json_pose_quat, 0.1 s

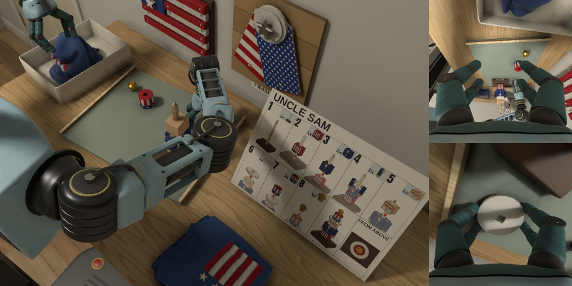R 571 -129 28, 0 0 -100, -51 86 0, 68, tips 19 -42 131, 19 42 131, -19 43 131, -19 -42 132. L 460 301 238, -3 -37 -93, 100 -7 0, 62, tips 19 39 131, 19 -39 131, -19 -39 131, -19 39 131. Base. Camera -70 -560 935, 51 32 -80, 53 -85 -1
{"right": {"position": [0.571, -0.129, 0.028], "rotation": [0.001, -0.265, 0.964, 0.000], "gripper": 0.068, "thumb": [0.019, -0.042, 0.131], "index": [0.019, 0.042, 0.131], "middle": [-0.019, 0.043, 0.131], "ring": [-0.019, -0.042, 0.132]}, "left": {"position": [0.460, 0.301, 0.238], "rotation": [0.130, 0.719, 0.668, -0.140], "gripper": 0.062, "thumb": [0.019, 0.039, 0.131], "index": [0.019, -0.039, 0.131], "middle": [-0.019, -0.039, 0.131], "ring": [-0.019, 0.039, 0.131]}, "base": [0.000, 0.000, 0.000]}

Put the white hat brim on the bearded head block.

{"right": {"gripper": 0.049, "thumb": [0.019, -0.011, 0.124], "index": [0.019, -0.004, 0.117], "middle": [-0.019, -0.004, 0.117], "ring": [-0.019, 0.003, 0.118]}, "left": {"thumb": [0.019, 0.040, 0.131], "middle": [-0.019, -0.040, 0.131], "ring": [-0.019, 0.040, 0.131]}}
